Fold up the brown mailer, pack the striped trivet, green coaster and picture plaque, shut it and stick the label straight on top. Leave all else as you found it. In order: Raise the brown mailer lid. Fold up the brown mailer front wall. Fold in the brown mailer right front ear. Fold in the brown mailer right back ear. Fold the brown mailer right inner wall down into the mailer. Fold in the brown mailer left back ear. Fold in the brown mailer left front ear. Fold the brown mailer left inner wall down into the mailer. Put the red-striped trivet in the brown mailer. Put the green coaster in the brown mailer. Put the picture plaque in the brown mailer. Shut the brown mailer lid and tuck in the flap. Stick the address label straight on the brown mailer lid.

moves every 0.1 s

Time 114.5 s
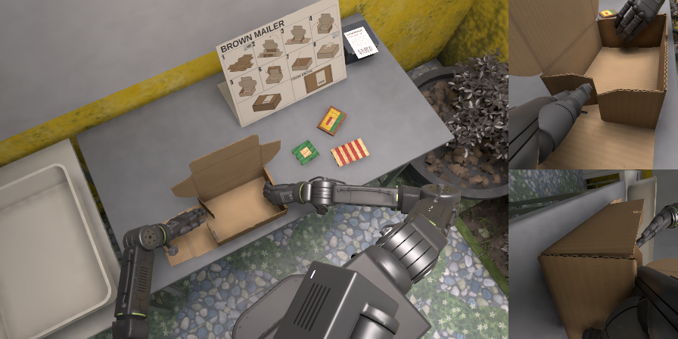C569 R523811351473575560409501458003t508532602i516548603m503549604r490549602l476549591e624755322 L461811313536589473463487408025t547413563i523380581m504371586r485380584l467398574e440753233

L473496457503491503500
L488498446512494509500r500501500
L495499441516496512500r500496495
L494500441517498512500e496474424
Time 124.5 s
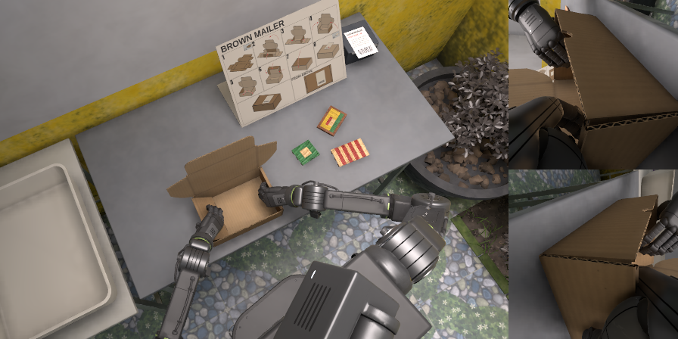C569 R520812350482574565408511462003t508532602i515549603m503549605r490548602l477548591e620761318 L472808327460574554420501439047t513488605i518426605m503432605r489438602l477436592e452766219

L495505500498509502500t500496500r500505500l500505500
L495504500499509501500i500502500r500495500l500496500
L495503500500508500500t500494499i500506500m500503500r500494500
L495502500500507500500t500493499r500496500l500496500
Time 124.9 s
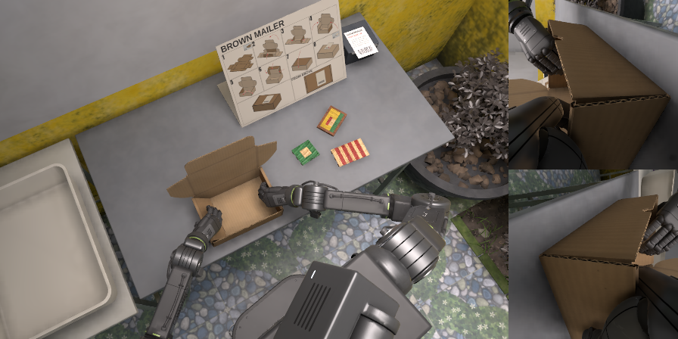C569 R520812350482574565408511462003t508532602i515549603m503549604r490548602l477548591e620761318 L470809327465574557414499448041t513483604i518427605m503432605r489435602l477434592e447762221

L495501500500506499500t500494499i500506500m501504500r500501500
L495500500500505500500t500495499i500506500m501504499r500501500l500502500
L496500499500504500500i500506500m500505499r500501500l500503500
L497499499r500501500
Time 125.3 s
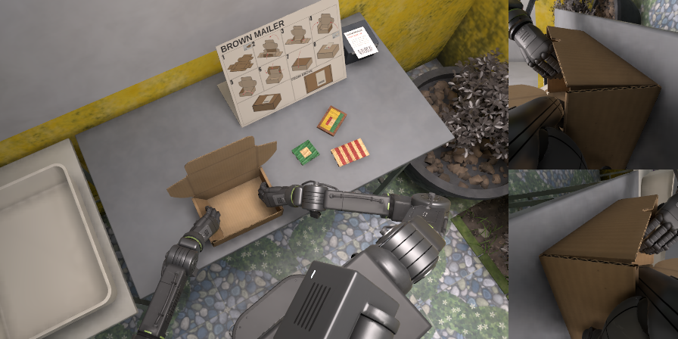C569 R520812350482574565408511462003t508532602i515549603m503549605r490548602l477548591e620761318 L469809327468574559411499454033t513477603i518430605m503435605r489436602l477436592e443758222

Lt500498500i500505500m500504500
Lt500498500i500505500m500504500r500501500l500501500
Lt500497500i500506500m500505500r500502500l500501500
R500500500500500500500 L500500500500500500500t500495499i500507499m500506499l500502500
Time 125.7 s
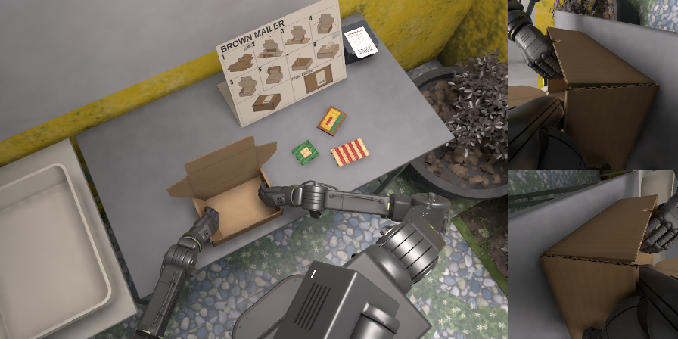C569 R520812350482574565408511462003t508532602i515549603m503549605r490548602l477548591e620761318 L469809327469574559411499454028t513475603i518433605m503437606r489438602l477438592e442757222

Lt500494499i500507499m500506499r500502500l500502500
Lt501494498i500508499m500506499r500502499l500503500
Lt501493498i500507499m500506499r500502499
Lt501493498i500507499m500506499r500502500l500502500
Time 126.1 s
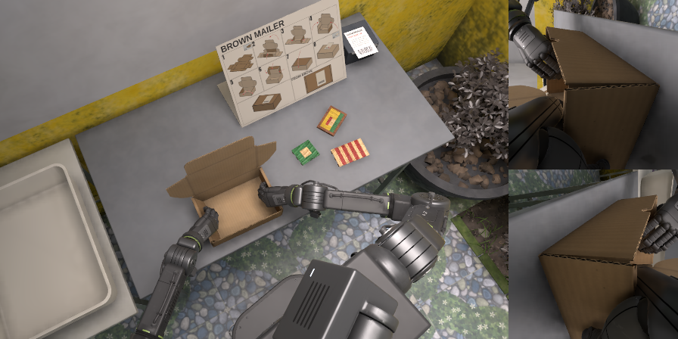C569 R520811350482574565408511462003t508533602i515549603m503549605r490548602l477548591e620761318 L469809327468574559411499454019t513471602i518437605m503440605r489441602l477440592e442757222

L501498499t501492498i500507499l500502500
L501497499501498499500t501490497m500506499r500501500
Lt501489496i499508499r500502500l500502500
L499498498t501487496i499509499m501507498
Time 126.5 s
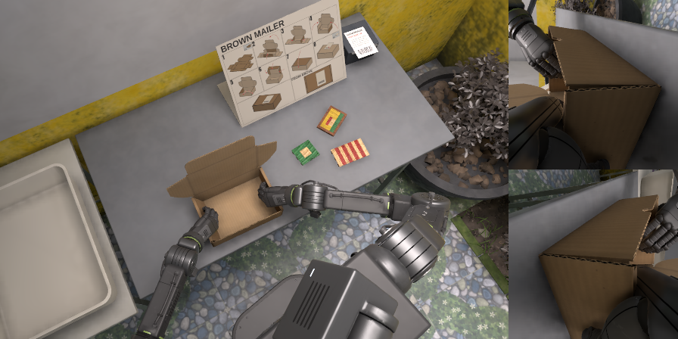C569 R520811350481574565408511462003t509533602i515549603m503549605r490548602l477547591e620761318 L469809327468574559412500453018t513470603i518439605m503441606r489442602l476442592e443758222

L499498498500501500500t502486495m501508498r500502500
Lt502485494i500510498m500509497r500502500l500501500
L499499499t502484493i500512497m500510497r500503499l500502500
Lt502483493i500513497
Lt502482493m501511497
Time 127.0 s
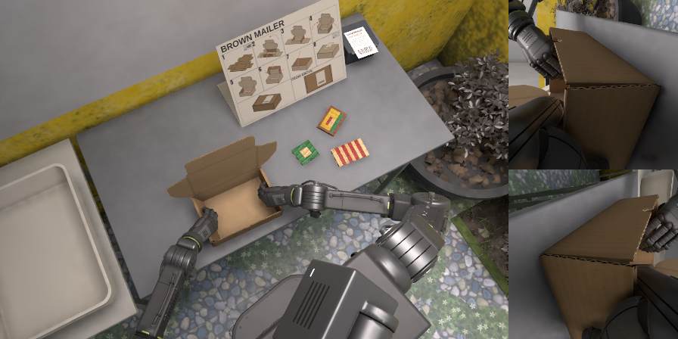C569 R520811350481574565408510462003t509533602i515549603m503549605r490549602l477547591e620761318 L469808326469574559411500454017t513469603i518439605m503441606r489444602l476445592e442757222

Lt502480491i499514496
Lt502479490i499515496m500512496
Lt502478490i499516496
Lt503477489m500513495
hold
Lt503475487i500517495
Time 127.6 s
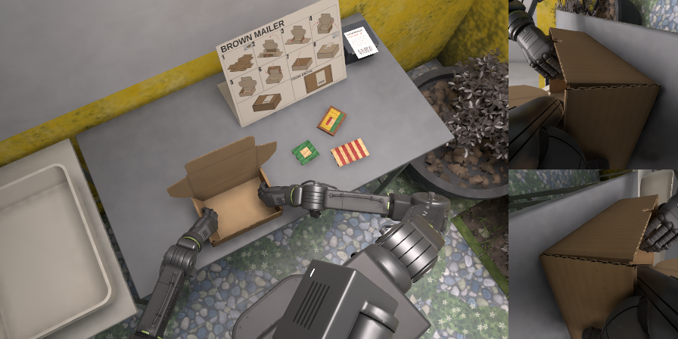C569 R520811350481574565408511462003t509533602i515549603m503549605r490549602l477547591e620761318 L469808326469574559411500454016t513469603i517439605m503442606r489444602l476445592e442757222

L499498499
Rt509535478i501484493m501488494 L500497499t503473486i499518495m501514495r501503500
hold
Lt504472484i499519494
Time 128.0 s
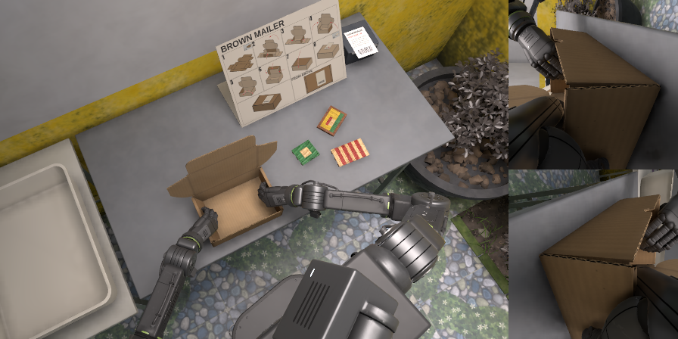C569 R520811350481574565408510462003t508533602i514549603m503549605r490549602l477547591e620761318 L469808326469574559411500454016t513469603i517440605m503442606r490444602l476445592e442757222

L499499499t504470483i500520494m500516494r500504499l501501500
hold
Lt505469482i500522493r500505499l500501500
Lt505468481m501516494
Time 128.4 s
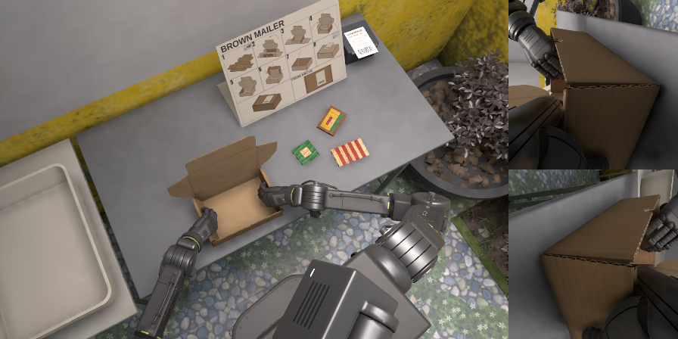C569 R520811350481574565408510462003t508533602i514549603m503549605r490549602l477547591e620761318 L468808326469574560411500454013t513468603i518442605m502443606r489445602l477446592e442757222

Lt505467480
Lt505466478i498521492m502516493r500505499l500502500
Lt505467478m501515494r500506498
L502499500i499514495r501506498l501504499
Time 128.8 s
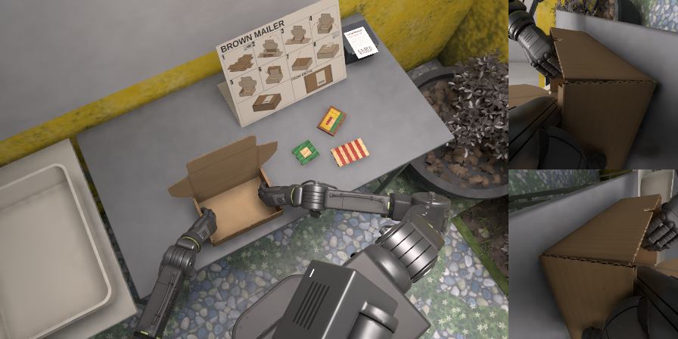C569 R520811350481574565408511462003t508533602i514549603m504549605r490548602l477547591e620761318 L468808326469574559411500454003t513464602i516449603m503448605r489447602l476446592e442757222

Ll501505499
Ll501504499
L501501500t505468478
L500502500
hold
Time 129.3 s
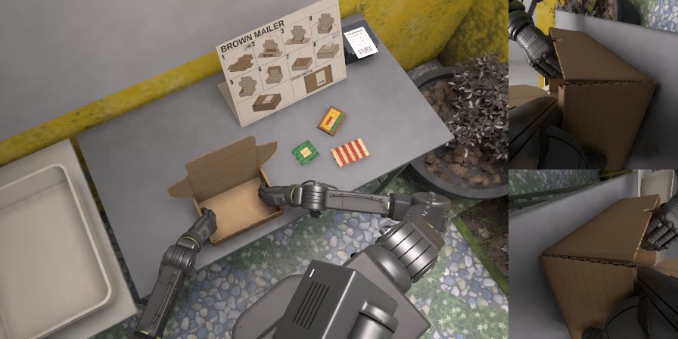C569 R520811350481574565408511462003t508533602i514549603m504549605r490548602l477547591e620761318 L468808326469574559411499454004t513465602i517449604m502448605r490447602l476447592e442757222

hold
Rt508535478
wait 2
L501503499
L501506500
L502508500
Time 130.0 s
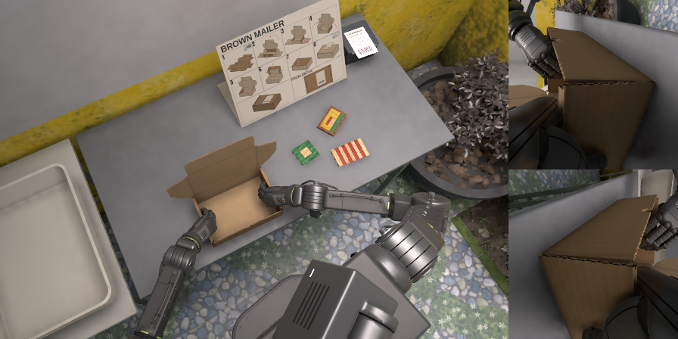C569 R520811350482574565408511462003t508533602i514549603m504549605r490548602l477547591e620761318 L468809326469574559411500454004t513465602i517449604m502448605r490448602l476448592e442757222

L502509500
L502511500
L502514500
L502516501i500517493m502512495r500504499
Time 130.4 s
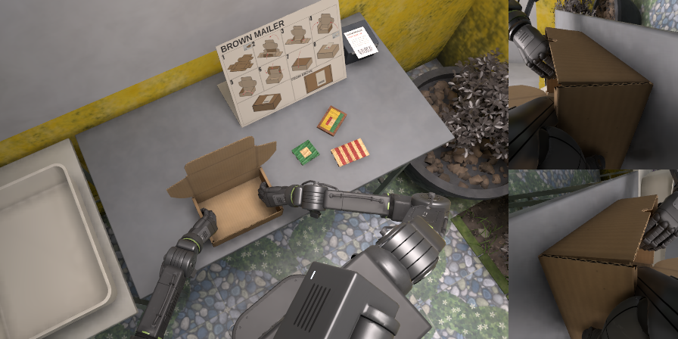C569 R520811350482574565408511462003t508533602i514549603m504549605r490548602l477547591e619761318 L468810326469573560411500454003t510465602i516449604m502448605r490448601l476448592e442757222

L502517501
L501517501
hold
hold
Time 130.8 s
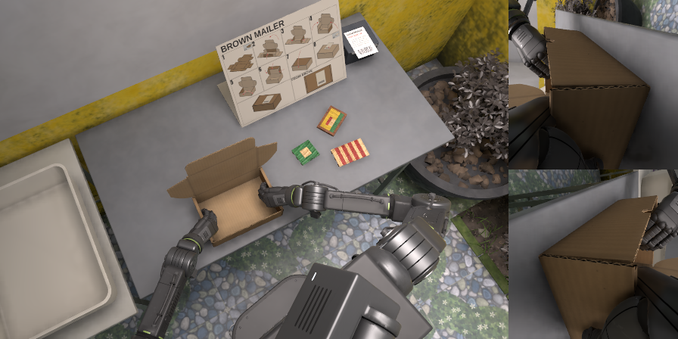C569 R520811350482574565408511462003t508533602i514549603m504549605r490548602l477547591e619761318 L469811326469574560411501453003t508466602i514451603m503450604r490448601l476448592e443757223

L500514501
hold
Rt508535477i503483492l499500500
hold
Rt505528486i503486494m500491496r501496499 Lt508473485i502512495m501508497
R500500501t502510497i502495499m500497499r500499500 L500513501t503490496i501504499m500503499r500501500l500501500
R500499501t500499500i500501500m500501500r500501500l501500500 L500512501t500501500i500499500m500499500r500499500l500499500
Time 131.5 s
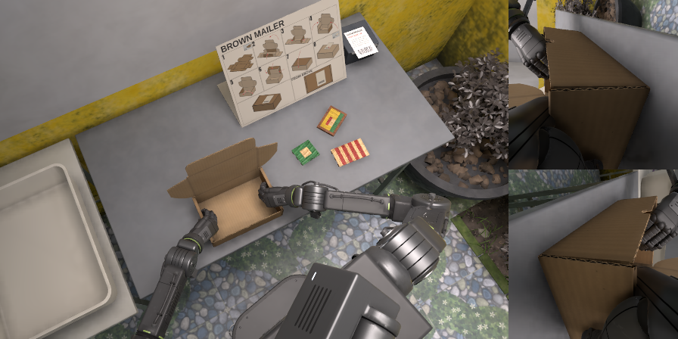C569 R520811350482574565408511462005t508531603i515549604m503549605r490549602l476548591e620761318 L469812326470575559411501453005t506468602i515451603m503450604r490449601l476449592e443758223

R500498501i499501500l501501500 L500510501r500498500l500498500
R499494501t500499500i499502500m501502500r500502500l500503500 L499505500t501500500i499497500m500497500r500497500l500497500
R500479500t500498500i499502500m500502500r500503500l500503500 L498489499t501500499i499497500m500497500r500497500l500497500
R500461499t501493500i499506500m500506500r500507500l500507500 L499470499502500501500t502505500i499493501m500494500r500494500l500493500
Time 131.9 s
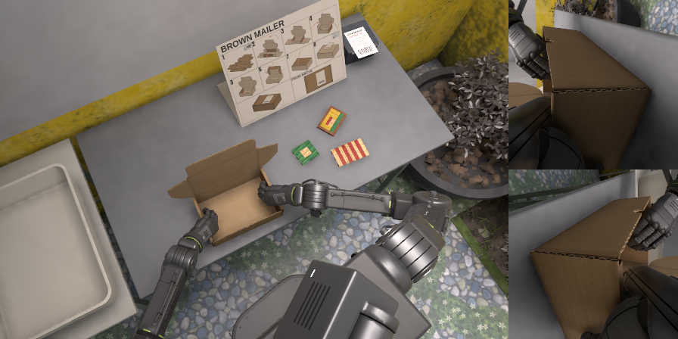C569 R520807351482574565408511462010t508529603i514552604m503552605r490552602l477551591e620760319 L469810326469575558412500453011t507471602i514448603m503447604r490445601l476445592e443758223

R502449498t503486501i500514501m500511500r500509500l499512501 L500454498t504515501i501486502m500489501r500489501l500489500
R506447498499502501500t503482501i501519501m500511500r500512500l500516501 L500448496t504519502i501481502m500485501r500485501l499485500
R516457501496508502500t503481501i501521501m500513500r500516500l499517501 L494450491499498499500t503520502i501479501m500484501r500483500l501484500
R526470506494514504500t502482501i501520501m500515501r500519500l500516498 L484455486497495496500t502519501i503480500m500482500r500483500l500484498
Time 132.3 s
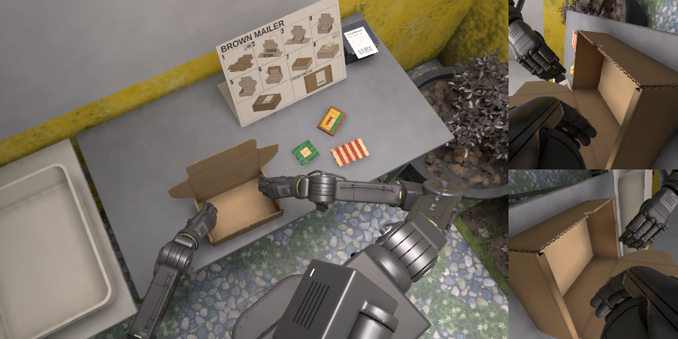C569 R524790351484575564406508467050t511508604i515575605m503568605r490569603l476571593e624754323 L468793325469575558412501452053t511492605i515425606m503428606r490427602l476425592e439753220

R533484509492519505500t501482500i503517499m500520500r500517500l501514496 L470469477494491493500t501517500i503485500m500483500r500484500l501487496
R535492511491520505500t501484499i503510499m500519500r500518499l501513494 L458483470492488490500r500490500l501492496
R536497511491521505500i502505499e524487482 L452492466490486489500t501506500
R536499512491521505500l499507497e523489480 L452496466490485488500i500501501
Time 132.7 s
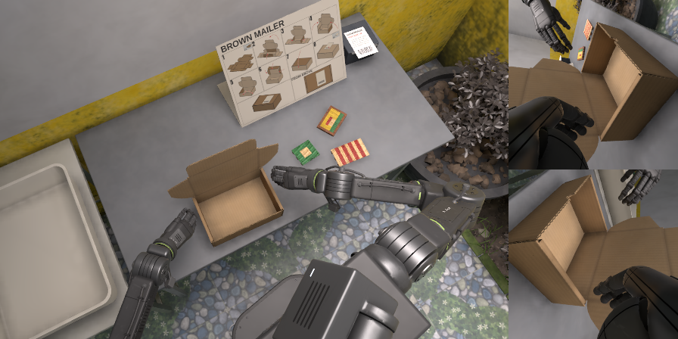C569 R536787354494581558400499490080t513490604i517589604m503589606r490589602l477585587e634747319 L453786314471584545421505439080t512506604i518413605m503415606r490414602l477418589e433744211

R536500512491521505500r500502500e521491478 L458496468490485488500
R536501514491521505500e518492478 L465496470489484488500
R535502515491521505500 L473495473489484488500
R534503516491521505500 L480494476489485488500
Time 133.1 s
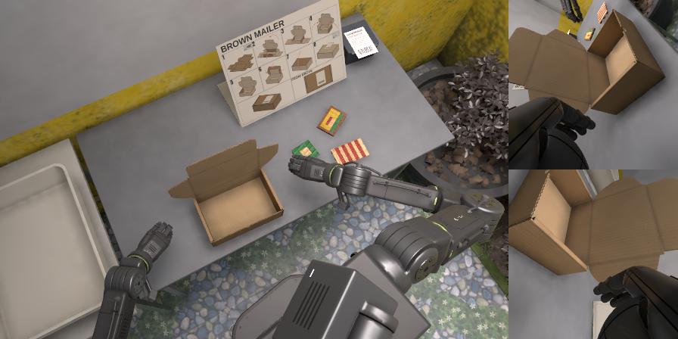C569 R549787359501588548402493516080t513490603i517589604m503589606r490590602l476588586e641743312 L441785303477593528435507424079t513507604i517417606m503414606r490414602l477418589e430737202

R533504516491521505500 L487493478490485488500
R532505517491521505500 L493493480490485488500
R531506518491522505500 L497493482489485488500
R530508519491522505500 L500492483489485487500
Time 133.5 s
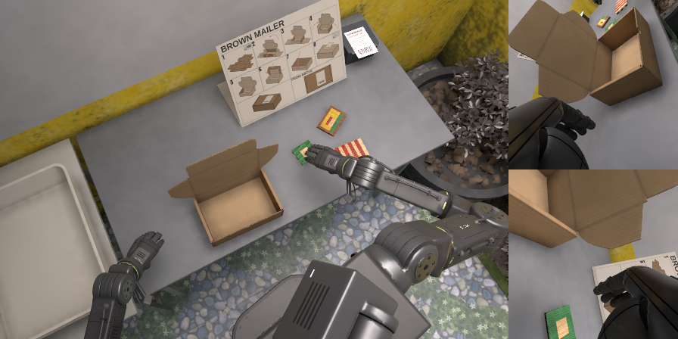C569 R560789365506593537410489542080t513490603i517589604m503589606r490590602l476588586e643743305 L438783296488599512451505413079t513507604i517417606m503414606r490414602l477418589e429732198

R528509519491521505500 L501492483489485487500
R528509520491521505500 L502492484490486488500
R527509520491521505500 L501495489493490492500
R526510520491521505500
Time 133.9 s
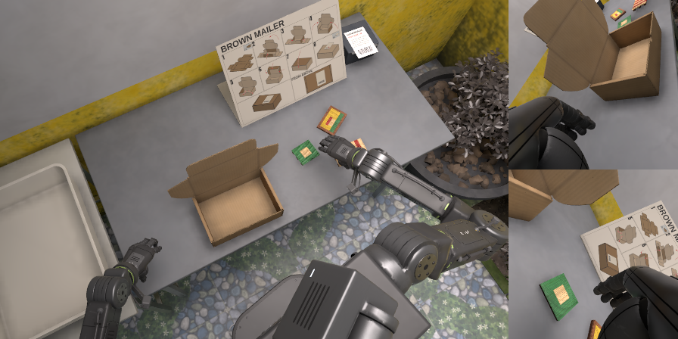C569 R570792372507597523424490565080t513490603i517589604m503589606r490590602l476588586e643746300 L439781291500600500466500406079t513507604i517417606m503414606r490414602l477418589e429730196

R525510521491521505500
R524511521491520505500
R525511521491520505500
R525510521491520506500
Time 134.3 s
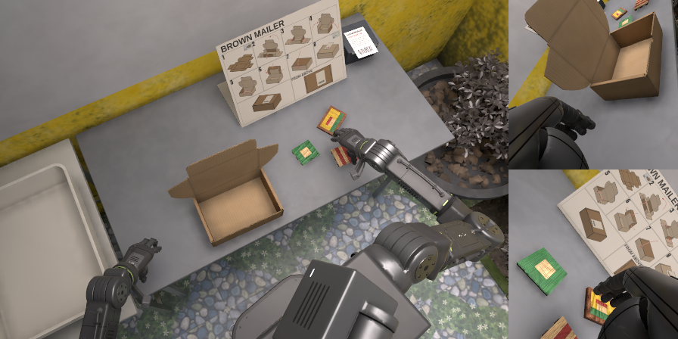C569 R579797379505599510444494582080t513490603i517589604m503589606r490590602l476588586e641749300 L439781291500600500466500406079t513507604i517417606m503414606r490414602l477418589e429729196

R525510521491521505500
R523510520491520505500
R516507513494513503500
hold
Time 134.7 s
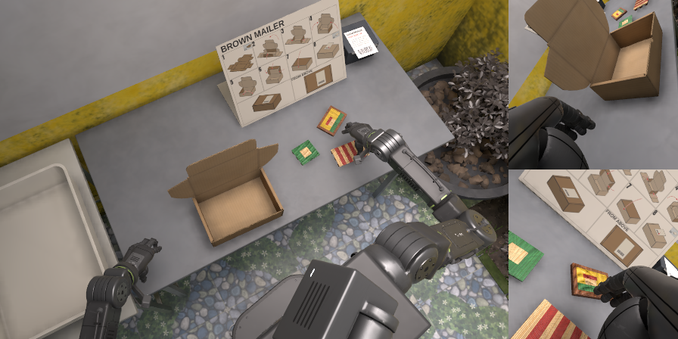C569 R585800385500600500462500593080t513490603i517589604m503589606r490590602l476588586e638752302 L439781291500600500466500406079t513507604i517417606m503414606r490414602l477418589e429729196

R503500501500502500500
hold
hold
R500513499
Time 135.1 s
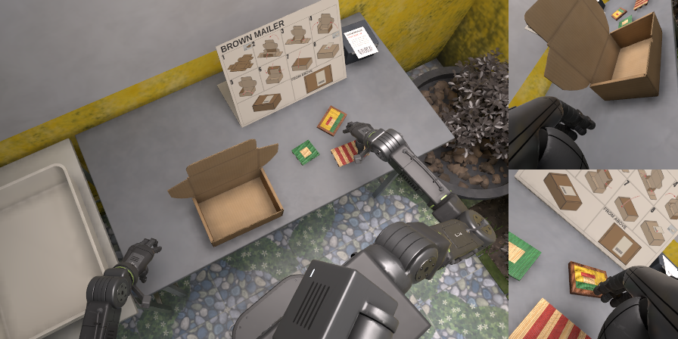C569 R586800385500600500463500593080t513490603i517589604m503589606r490590602l476588586e638752302 L439781291500600500466500406079t513507604i517417606m503414606r490414602l477418589e429729196

R500526498
R500532498
R500530498
R501526498
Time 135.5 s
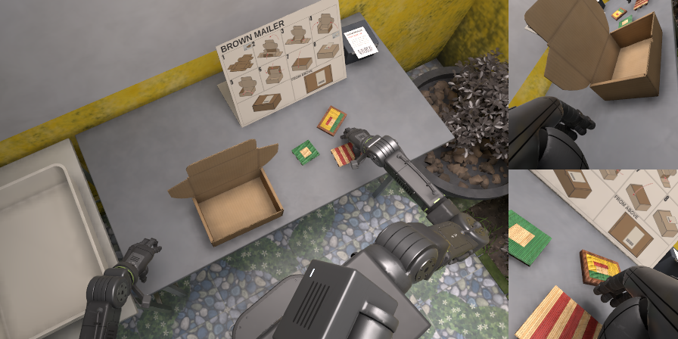C569 R586810385500600500463500593080t513490603i517589604m503589606r490590602l476588586e635756301 L439781291500600500466500406079t513507604i517417606m503414606r490414602l477418589e429729196

R500523498
R500515499
hold
hold
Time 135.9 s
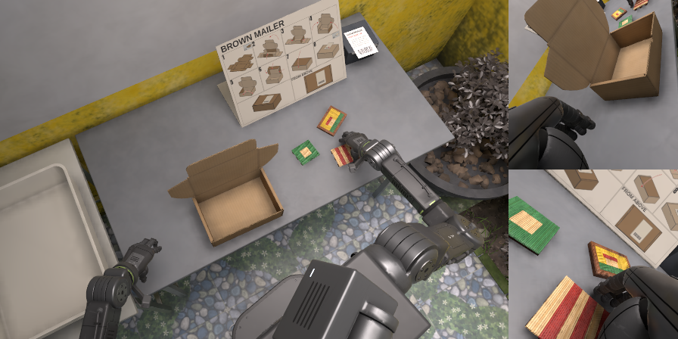C569 R586816385500600500463500593080t513490603i517589604m503589606r490590602l476588586e633758301 L439781291500600500466500406079t513507604i517417606m503414606r490414602l477418589e429729196

hold
Rt500507501i500497501m500498500r500497500l500498501
Rt500513501i500492501m500492499r500491500l500494503
Rt500515501i500488501m500489500r500488500l500492504
Rt500511500i500488500m500488500r500489500
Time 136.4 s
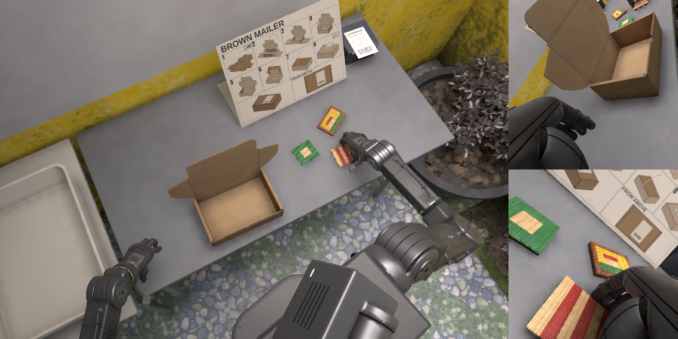C569 R586816385500600500463500593071t513499604i517583606m503584605r490584602l476584588e633758301 L439781291500600500466500406079t513507604i517417606m503414606r490414602l477418589e429729196

Rt500505500i500491500m500489500r500490500l500493503
Rt500501500i500502500m500495500r500501500l500493502
Rt500509500i500499500m500501500r500501500
Rt500520499i500494500m501500500r500499500
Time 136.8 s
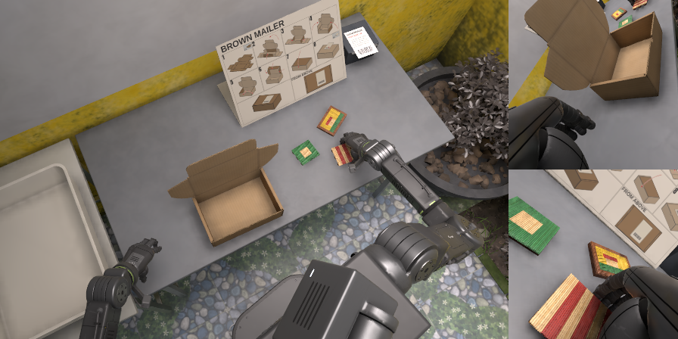C569 R586816385500600500463500593061t513503604i517578605m503576605r490578602l477574591e633758301 L439781291500600500466500406079t513507604i517417606m503414606r490414602l477418589e429729196

Rt501526497i500486500m501496500
Rt501526497i500485500m500493500r500496500
Rt501526496i500484500m500492499l500499500
Rt500515497m500493499l500496500
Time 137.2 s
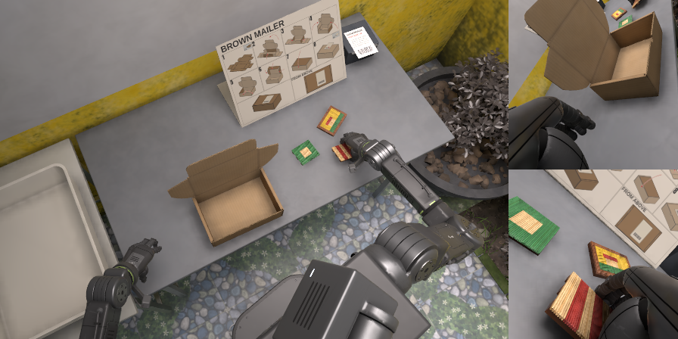C569 R586816385500600500463500593045t513516604i518575605m503573605r489577602l477573591e633758301 L439781291500600500466500406079t513507604i517417606m503414606r490414602l477418589e429729196

Rt500509499i500489500m500495500r500498500
Rt500497501i500496500r500499500
Rt499482503i500507500m500502501r500496500l500503500
Rt499483502i500509500m500503500r500497500l501502500
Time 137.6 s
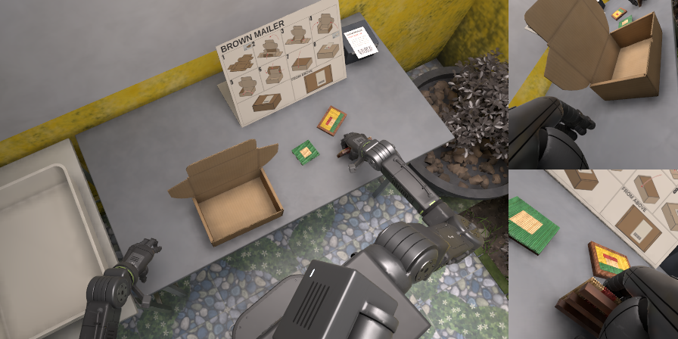C569 R586816385500600500463500593036t513519604i517566605m503569605r490574602l477570592e633758301 L439781291500600500466500406079t513507604i517417606m503414606r490414602l477418589e429729196

Ri500508500
Ri500502500l500501500
hold
Rt500499500m500501500r500501500l499502500
R501499498t500493500i500505500m500506500r500506500l500504500
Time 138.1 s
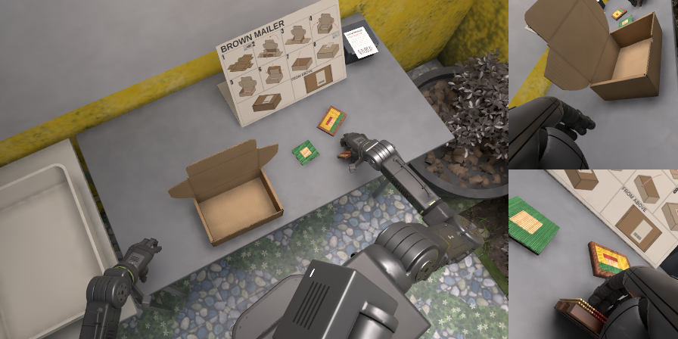C569 R586816385500600500463500593052t512507605i518572605m503572605r490572602l477574591e633758301 L439781291500600500466500406079t513507604i517417606m503414606r490414602l477418589e429729196

R502499497t500488500i500511500m500512500r500512500l500508498
R502499496t500484498i500514499m500516500r500514500l500510496
R502499495m500512500l500509495
R502499495t501493499i500506499r500507500l500507496
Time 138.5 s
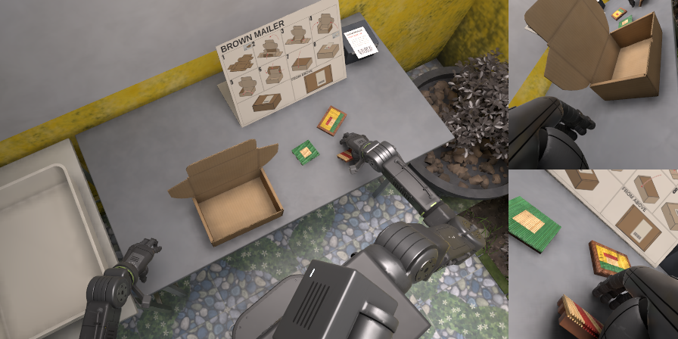C569 R586816383500600500463500593080t512491603i518587605m503588605r489587602l477584588e634758300 L439781291500600500466500406079t513507604i517417606m503414606r490414602l477418589e429729196

R503499495
R503499496m500501500
R502499495
R502499495l499502499
